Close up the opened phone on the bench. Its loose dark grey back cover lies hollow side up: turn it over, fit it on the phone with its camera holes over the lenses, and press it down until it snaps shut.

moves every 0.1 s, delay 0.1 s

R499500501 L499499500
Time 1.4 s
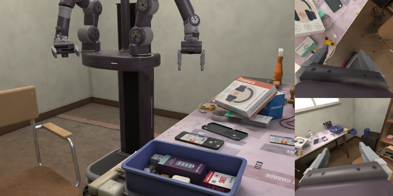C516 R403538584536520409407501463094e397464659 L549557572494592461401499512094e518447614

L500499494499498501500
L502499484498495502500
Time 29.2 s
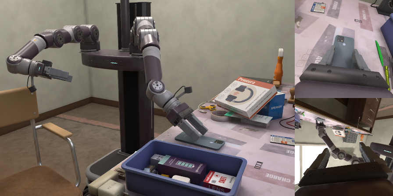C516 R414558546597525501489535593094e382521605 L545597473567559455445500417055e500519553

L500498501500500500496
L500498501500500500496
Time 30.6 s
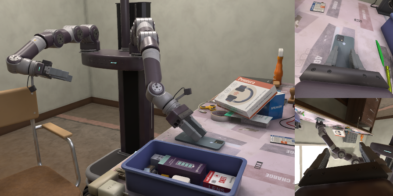C516 R414558546597525501489535593094e382521605 L545598473568558455445500417037e500522553

L500516504
L500519504
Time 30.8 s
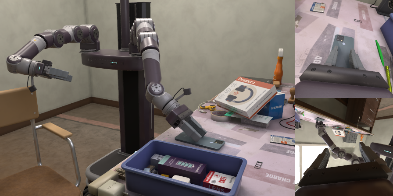C516 R414558547597525501489535593094e382521605 L545598473568557454445500417037e499523553

L501521504
L501501500500500500500
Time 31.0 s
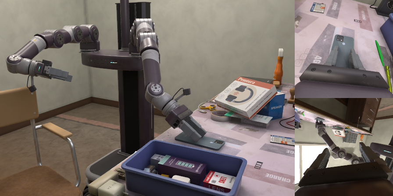C516 R413558547597525501489535593094e382521605 L545598473569556454445500417037e499524553

L501501500501500501500
hold
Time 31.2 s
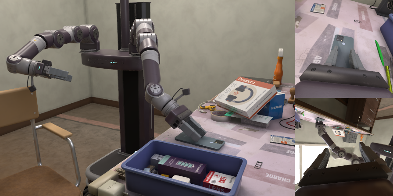C516 R413558547597525501489535593094e382522605 L545598473569555454445500417037e499524553

hold
hold
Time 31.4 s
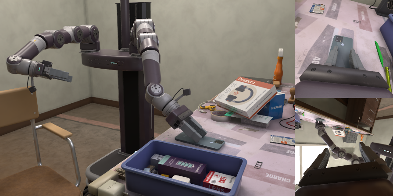C516 R414558546597525502489535593094e382521605 L545598471569556454445500417037e499523553

L500502502
L500501502
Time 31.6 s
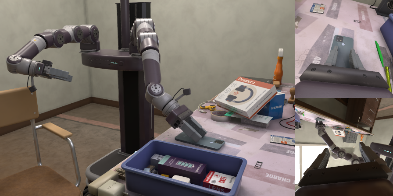C516 R414558546597525501489535593094e382521605 L545598472569556454445500417037e499523553

L500498502
L500496502
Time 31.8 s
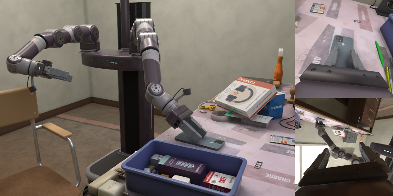C516 R414558546597525501489535593094e382521605 L545598472569556454445500417037e499523553

hold
L500496502
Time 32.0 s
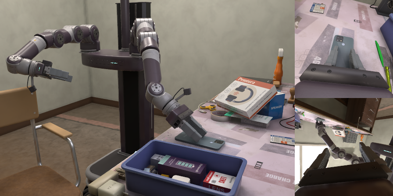C516 R414558546597525502489535593094e382521605 L545598472569557454445500417037e499522553

hold
hold
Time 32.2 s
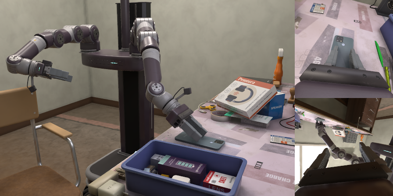C516 R414558546597525501489535593094e382521605 L546597472568557454445500417037e499521553

hold
L499491502500500500540
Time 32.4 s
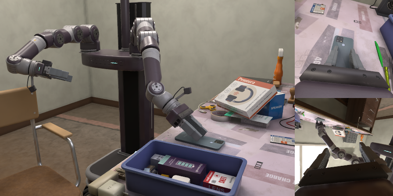C516 R414558546597525501489535593094e382521605 L546597472568557454445500417037e499521553

L498482502499500500540
L494473505499500500536
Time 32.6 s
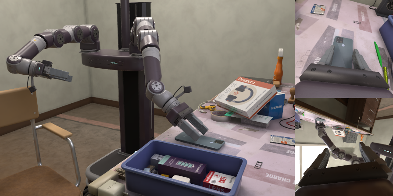C516 R414558546597525502489535593094e382521605 L545595472568557454445500417073e499520553

L491468508
L487467510
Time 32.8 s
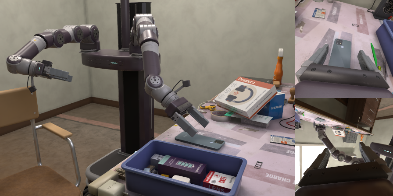C516 R414558546597525502489535593094e382521605 L544589473568556454444499417094e499515554

L484470512
L484476512
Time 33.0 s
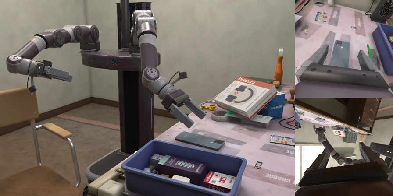C516 R414558546597525502489535593094e382521605 L541582475568556454444499417094e497507555

L486482511
L490488508
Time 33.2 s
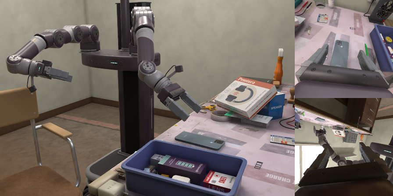C516 R414558546597525502489535593094e382521605 L537578477568556453444499417094e495501557

L493492506
hold
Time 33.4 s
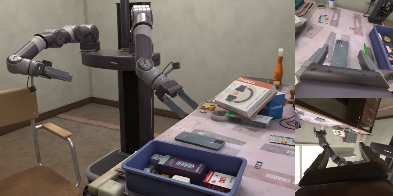C516 R414558546597525502489535593094e382521605 L536576479568556454444499417094e494498558

L498498502
hold
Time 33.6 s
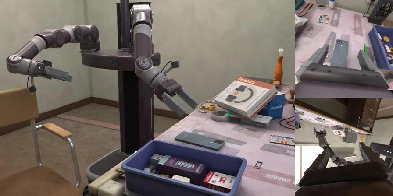C516 R414558546597525502489535593094e382521605 L535575479568557454444499417094e493497559

hold
hold
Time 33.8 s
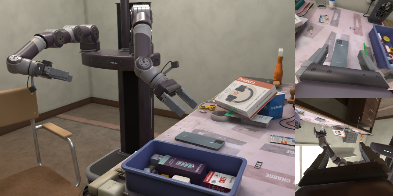C516 R414558546597525501489535593094e382521605 L535575479568557454444499417094e493497559

hold
hold
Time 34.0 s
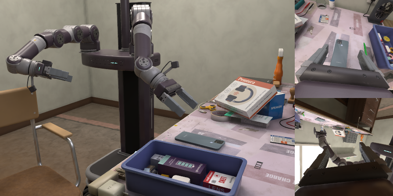C516 R414558546597525501489535593094e382521605 L535575479568557454445499417094e493497559

hold
hold
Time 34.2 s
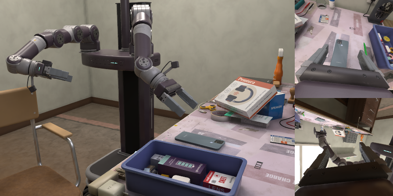C516 R414558546597525501489535593094e382521605 L535575479568557454445499417094e493497559

hold
hold
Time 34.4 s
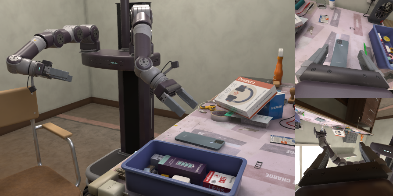C516 R414558546597525501489535593094e382521605 L535575479568557454445499417094e493497559

done
